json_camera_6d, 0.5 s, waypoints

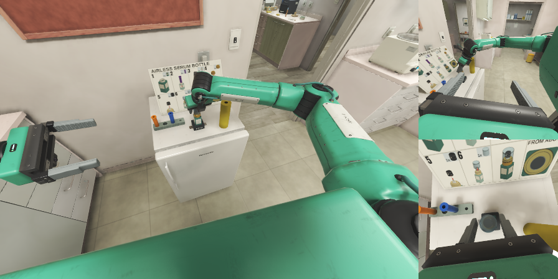R -63 -148 693, -19 20 96, 92 -30 24, 51. L -275 5 323, 87 -23 44, 44 77 -47, 110. Base. Camera 1323, 0 -63 -77
{"right": {"position": [-0.063, -0.148, 0.693], "rotation": [-0.337, -0.933, 0.126, 0.923, -0.300, 0.243], "gripper": 0.051}, "left": {"position": [-0.275, 0.005, 0.323], "rotation": [0.225, -0.599, -0.769, 0.440, 0.766, -0.468], "gripper": 0.110}, "base": [0.000, 0.000, 0.000]}

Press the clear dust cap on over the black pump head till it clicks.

{"right": {"position": [-0.044, -0.179, 0.647], "rotation": [-0.335, -0.934, 0.126, 0.923, -0.299, 0.242], "gripper": 0.077}, "left": {"position": [-0.275, 0.005, 0.323], "rotation": [0.226, -0.598, -0.769, 0.440, 0.767, -0.467], "gripper": 0.110}, "base": [0.000, 0.000, 0.000]}
